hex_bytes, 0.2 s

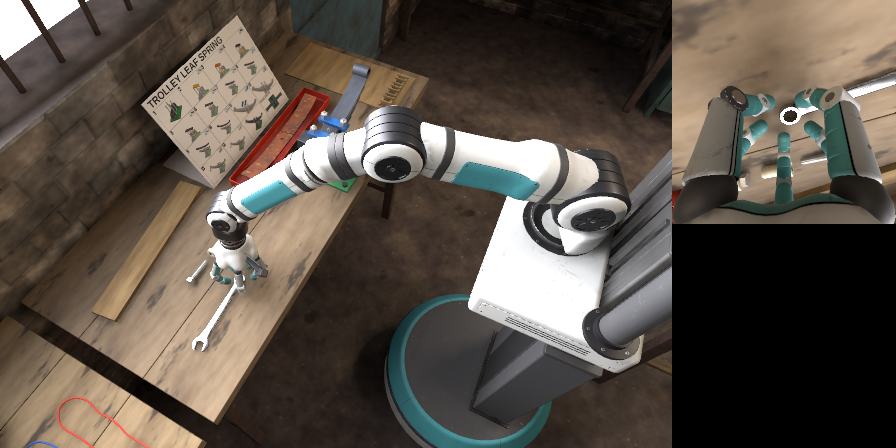R -246 1050 510, -5 99 -10, -99 -3 13, 48, tips 0 -30 146, 32 -10 147, 21 29 147, -18 24 146, -29 -9 146. Base. Camera 1923, 0 85 53, 100 0 0

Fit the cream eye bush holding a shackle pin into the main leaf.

81280971D8127B97FFB448008008007EF8048027F47EF802800800800800800800800800800
